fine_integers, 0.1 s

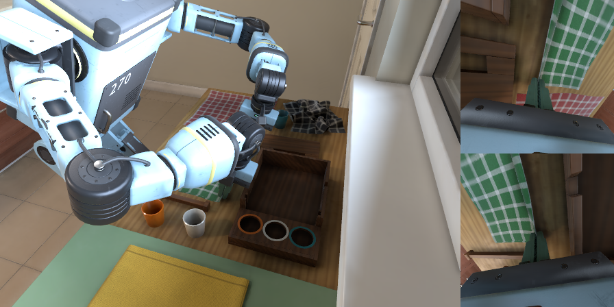R 450 -168 21, -24 1 -97, 97 0 -24, 2. L 449 83 21, -25 -1 -97, -97 0 25, 2. Base. Camera 651 -705 605, -25 74 -62, 95 32 0
45034,-16821,2123,-20871,-20850,2487,213,44895,8311,2114,20843,-20745,-2518,210,0,0,0

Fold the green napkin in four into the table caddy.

45066,-16915,2123,-20871,-20850,2486,2213,44866,8396,2112,20875,-20754,-2635,2210,-12,3,0
